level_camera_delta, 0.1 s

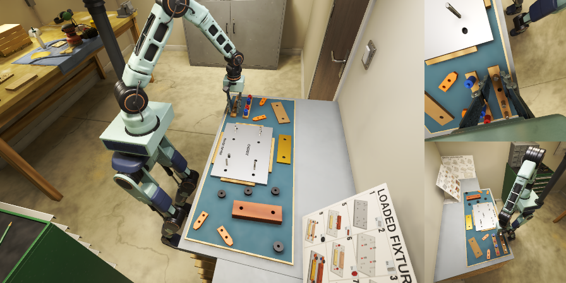R 55 738 946, -1 100 0, -97 -1 25, 28. Base. Camera 786, -6 72 69, 100 8 0

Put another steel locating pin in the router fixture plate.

R500500500500500500472 B500500500
